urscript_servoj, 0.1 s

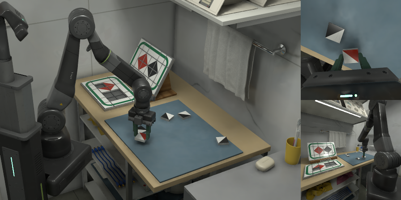R joints 55 27 106 0 47 -55, 226 -350 49, 0 0 -100, 0 -100 0, 47. Torso joints 347. Base. Camera -1330 -1089 1215, 79 36 -50, 42 -91 2
servoj([0.9570, 0.4677, 1.8486, 0.0011, 0.8201, -0.9615])
rq_move(145)
set_torso([0.347])
set_base([0.000, 0.000, 0.0000])

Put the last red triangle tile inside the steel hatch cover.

servoj([0.8484, 0.4155, 1.8756, 0.0007, 0.8456, -0.8038])
rq_move(168)
